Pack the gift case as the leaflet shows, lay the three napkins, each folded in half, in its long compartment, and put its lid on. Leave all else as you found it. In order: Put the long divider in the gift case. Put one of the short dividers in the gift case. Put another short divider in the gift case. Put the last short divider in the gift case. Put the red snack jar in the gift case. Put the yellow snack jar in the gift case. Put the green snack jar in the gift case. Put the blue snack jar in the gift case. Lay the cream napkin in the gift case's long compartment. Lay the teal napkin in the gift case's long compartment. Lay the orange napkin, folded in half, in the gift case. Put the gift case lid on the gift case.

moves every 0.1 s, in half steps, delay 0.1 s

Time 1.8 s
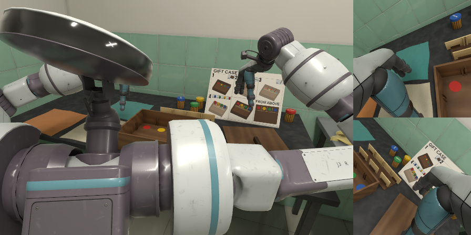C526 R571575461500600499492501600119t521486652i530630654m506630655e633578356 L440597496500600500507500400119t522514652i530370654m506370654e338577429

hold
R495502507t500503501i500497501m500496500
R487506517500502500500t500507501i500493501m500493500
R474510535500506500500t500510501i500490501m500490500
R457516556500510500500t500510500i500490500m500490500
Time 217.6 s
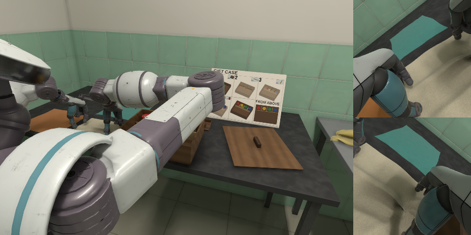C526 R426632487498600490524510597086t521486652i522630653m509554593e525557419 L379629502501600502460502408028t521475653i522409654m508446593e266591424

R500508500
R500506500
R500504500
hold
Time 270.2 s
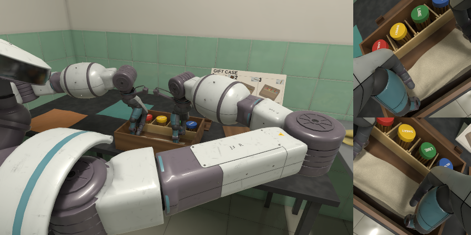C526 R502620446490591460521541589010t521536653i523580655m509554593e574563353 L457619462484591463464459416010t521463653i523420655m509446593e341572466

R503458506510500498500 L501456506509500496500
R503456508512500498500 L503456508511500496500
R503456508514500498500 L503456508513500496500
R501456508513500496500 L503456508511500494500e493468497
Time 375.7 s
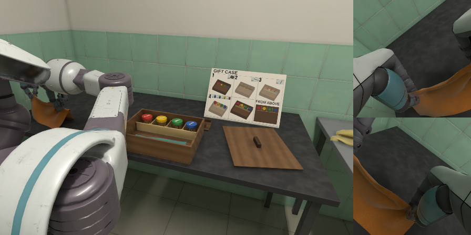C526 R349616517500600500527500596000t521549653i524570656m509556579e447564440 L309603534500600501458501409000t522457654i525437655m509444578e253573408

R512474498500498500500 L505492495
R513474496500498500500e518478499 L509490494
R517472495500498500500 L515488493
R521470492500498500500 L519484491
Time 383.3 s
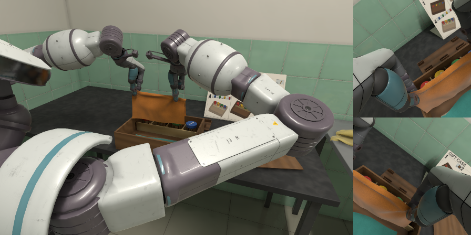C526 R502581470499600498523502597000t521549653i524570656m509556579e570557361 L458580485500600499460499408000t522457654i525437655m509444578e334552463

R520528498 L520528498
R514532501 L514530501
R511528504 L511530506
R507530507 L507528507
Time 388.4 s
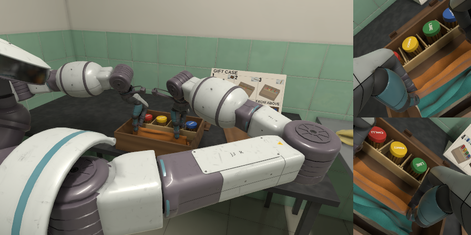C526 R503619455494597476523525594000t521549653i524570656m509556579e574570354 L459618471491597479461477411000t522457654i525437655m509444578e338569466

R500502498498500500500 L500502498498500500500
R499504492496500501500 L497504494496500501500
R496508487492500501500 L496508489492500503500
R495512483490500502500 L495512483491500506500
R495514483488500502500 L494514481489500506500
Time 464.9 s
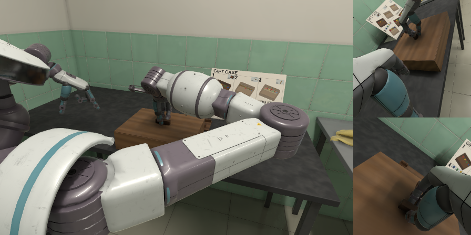C526 R486611473502600501529498596011t521545652i530577654m505577654e567566373 L400594465500600500407500463084t521514652i521373654m509446593e270573430

R502502500
R502498500
R502496500
R502494500
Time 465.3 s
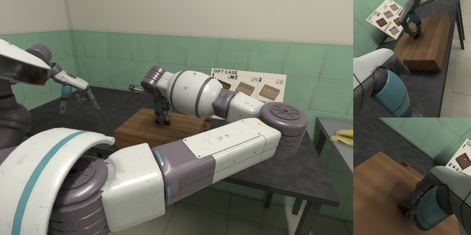C526 R486611473502600501529499596012t521545652i530577654m505577654e566566373 L400594466500600500407500463084t521514652i521373654m509446593e270573430

hold
hold
hold
hold
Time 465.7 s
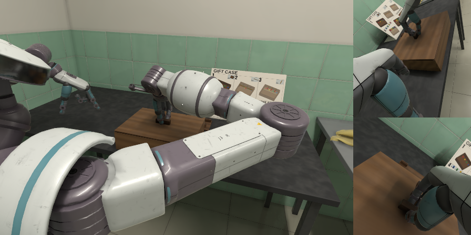C526 R486610473502600501529499596012t521545652i530577654m505577654e567566373 L400594466500600500407500463084t521514652i521373654m509446593e270573430

hold
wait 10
R498500500
R496502499
R496504499
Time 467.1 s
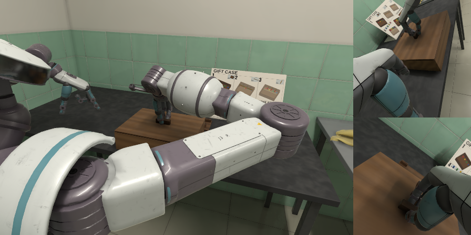C526 R486611473502600501529499596012t521545652i530577654m505577654e567566373 L400594466500600500407500463084t521514652i521373654m509446593e270573430

R498504498
R500506500
R500508500
hold
hold
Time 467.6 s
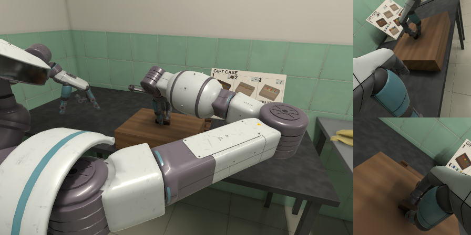C526 R486611473502600501529498596012t521545652i530577654m505577654e566566373 L400594465500600500407500463084t521514652i521373654m509446593e270573430

hold
R500508500
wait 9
R500504500
R500502500t503525490i500484494m501491496
Rt501509497i500494498m500497499
Rt500499500i500501500m500501500
R500502500
Rm500501500
Rt500500499i500501500
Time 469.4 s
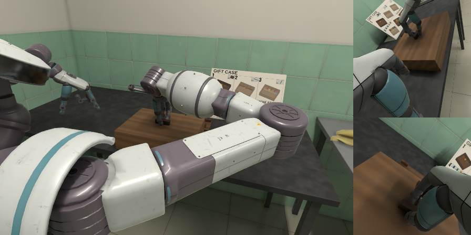C526 R486611473502600501529499596016t521543652i530579654m505579654e566566373 L400594466500600500407500463084t521514652i521373654m509446593e270573430

Rt500498500i500503500m500503500
Rt500490500i500507500m500507500
Rt500484501i500510500m500510500
Rt500480500i500510500m500510500
Rt500483500m500505500
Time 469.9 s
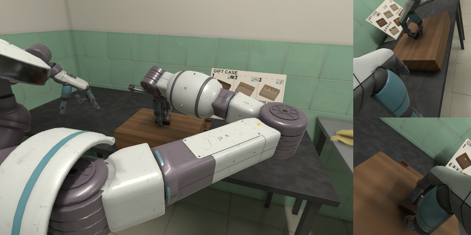C526 R486611473502600501529499596036t521532652i530588654m505587654e566566373 L400594466500600500407500463084t521514652i521373654m509446593e270573430

Rt500488500i500502500
Ri500499500
Rt501498501
Rt501500501
Rt501502501
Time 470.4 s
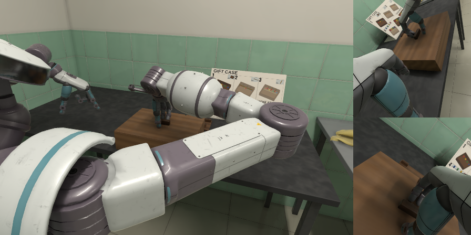C526 R486611473502600501529499596052t521518653i530591654m505591654e566566373 L400594466500600500407500463084t521514652i521373654m509446593e270573430

Rt500503501
Rt500500501i500504500m500504500
R500498500t500496500i500508500m500507500
R500494500t500492499i500510500m500510500
R500484500t500490499i500510500m500511500
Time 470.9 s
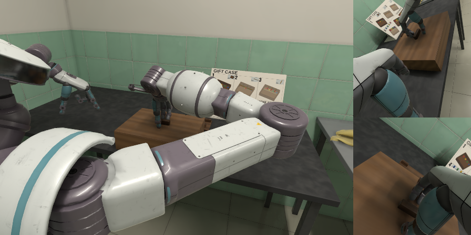C526 R486611473502600500529499596059t521517654i530596654m505596654e566566373 L400594466500600500407500463084t521514652i521373654m509446593e270573430

R500474500t500491499i500510500m500511500e498484500
R500466500t500492500i500511500m500511500e500478498
R500462500t500491500i500511500m501510500
R503464495t500490500i500511500m501510500
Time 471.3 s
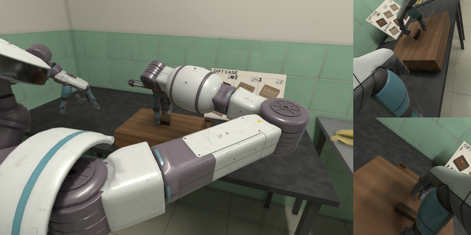C526 R486605473502600501529499596085t521505653i530610654m505611654e566563373 L400594466500600500407500463084t521514652i521373654m509446593e270573430

R505464493t500489500i500510500m500511500
R513468481500498500500t500489500i500509500m500511500
R521470470500496502500t500490499i500507500m500511500
R527472461498496502500t500494499i500505500
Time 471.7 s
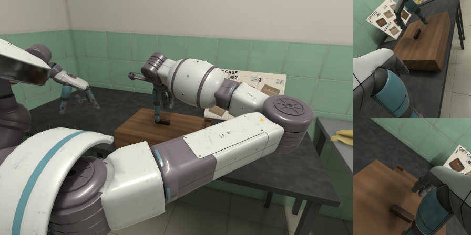C526 R487598470502600501528499596113t521491653i530624654m506625654e567561371 L400594466500600500407500463084t521514652i521373654m509446593e270573430

R533474456498496502500i500505499m500504500
R532476454498496500500
R532476452500496500500e520492440
R532478454498496500500
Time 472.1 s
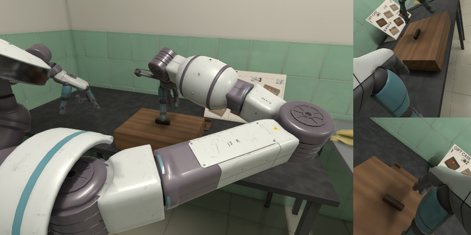C526 R493593461501600501526499597119t521487652i530629654m506630655e571561361 L400594466500600500407500463084t521514652i521373654m509446593e270573430

R532480452498496502500
R534484453498496502500
R536490451498494500500
R536494451500494500500
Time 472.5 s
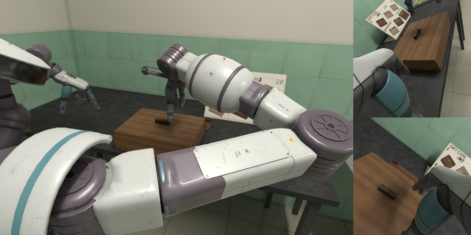C526 R500589451500600500523500597119t521487652i530629654m506630655e575561348 L400594466500600500407500463084t521514652i521373654m509446593e269573430

R538496451500494500500
R538496451
R538496452498496500500
R536496453498494500500
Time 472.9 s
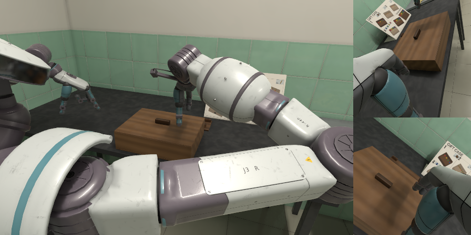C526 R508588441500600501519499598119t521487652i530629654m506630655e577563333 L400594466500600500407500463084t521514652i521373654m509446593e269573430

R536496451498494500500
R538496451500494500500
R538496451
R536496453500496500500
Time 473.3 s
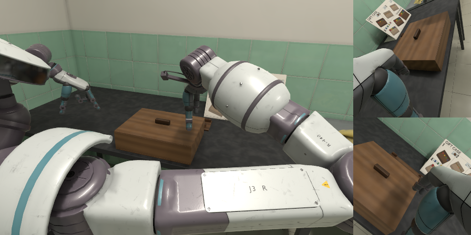C526 R515587431500600500515500599119t521487652i530629654m506630655e578566318 L400594466500600500407500463084t521514652i521373654m509446593e269573430

R533496456498494500500
R528498464
R520500476
R508500488
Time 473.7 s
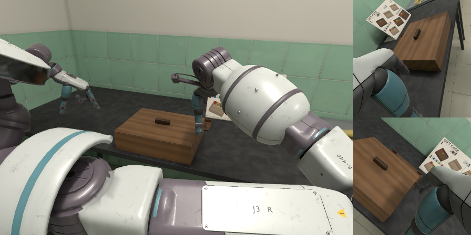C526 R522587423500600500512500599119t521487652i530629654m506630655e577568305 L400594466500600500407500463084t521514652i521373654m509446593e269573430

hold
R500500500
hold
hold
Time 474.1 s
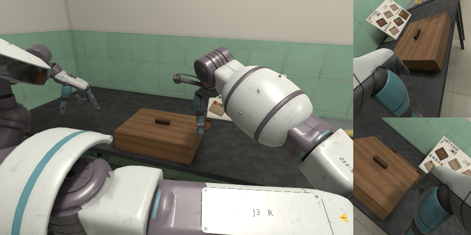C526 R522587422500600500512500599119t521487652i530629654m506630655e577569303 L400594466500600500407500463084t521514652i521373654m509446593e270573430

hold
hold
hold
hold
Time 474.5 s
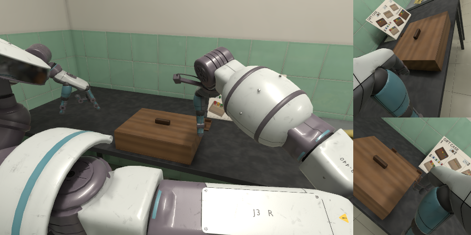C526 R522587422500600500512500599119t521487652i530629654m506630655e577569303 L400594466500600500407500463084t521514652i521373654m509446593e270573430

hold
hold
hold
hold
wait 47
done
